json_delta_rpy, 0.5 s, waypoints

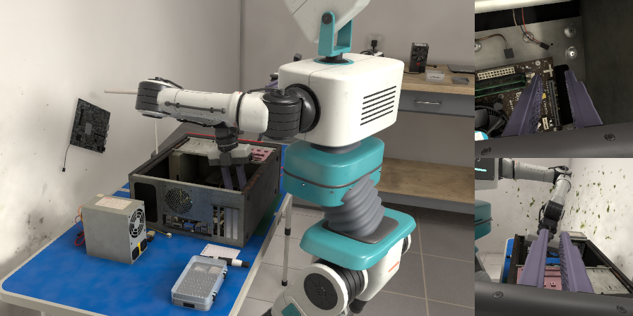R 445 -224 353, -23 97 0, 97 23 0, 16. L 326 69 77, -19 -8 -98, -90 -39 21, 32. Base. Camera -555 1032 739, 63 -68 -38, -73 -68 1

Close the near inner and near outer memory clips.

{"right": {"position": {"x": 0.2, "y": -0.2, "z": -0.1}}, "left": {"position": {"x": -1.5, "y": -0.5, "z": -23.9}, "rotation": {"roll": -0.2, "pitch": 0.1, "yaw": 0.0}}, "base": {"forward": -0.1, "left": 0.0, "turn_left": 0.0}}
